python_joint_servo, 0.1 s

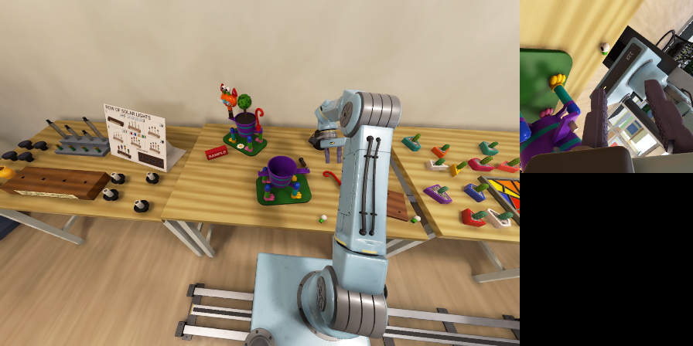R joints 4 48 4 79 -53 121 1, 535 -47 167, -70 -14 -70, -41 -73 55, 35. Torso joints 511. Base. Camera 16 192 693, 63 6 -78, 10 -100 0
arm.servo_j([0.069, 0.839, 0.062, 1.376, -0.919, 2.112, 0.009])
arm.gripper.move(0.035)
torso.move(0.511)
base.move(0.000, 0.000, 0.000)

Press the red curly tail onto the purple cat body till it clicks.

arm.servo_j([0.062, 0.884, 0.069, 1.348, -1.003, 2.141, -0.142])
